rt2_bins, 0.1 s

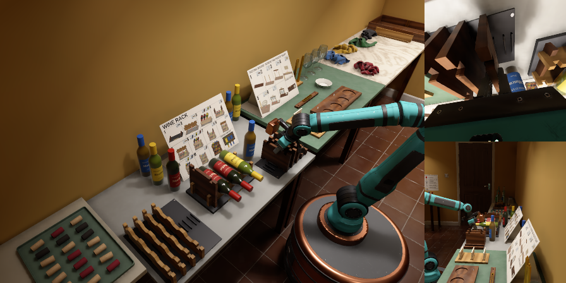R 428 201 103, 41 3 -91, -8 100 0, 14. Base. Camera -187 1205 1085, 57 -52 -64, -67 -75 1

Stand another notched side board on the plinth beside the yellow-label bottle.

0 128 129 144 128 128 128 255 128 128 128
